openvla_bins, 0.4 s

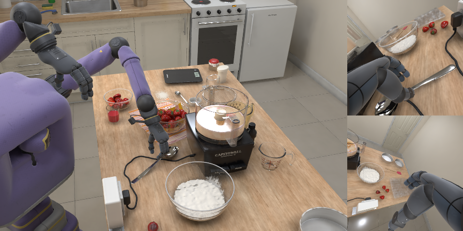R -265 -71 904, -1 83 55, 86 29 -42, 83, tips 17 -11 104, 26 92 107, 7 92 107. L -68 150 1375, -13 90 42, -77 -36 53, 28, tips 17 -19 105, 26 -62 106, 7 -62 106. Camera 948, 0 -83 -55

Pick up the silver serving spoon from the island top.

128 128 128 128 128 128 255 128 128 128 128 128 128 128 128 128 127 140 136 128 128 128 86 128 128 128 128 128 128 128 128 128
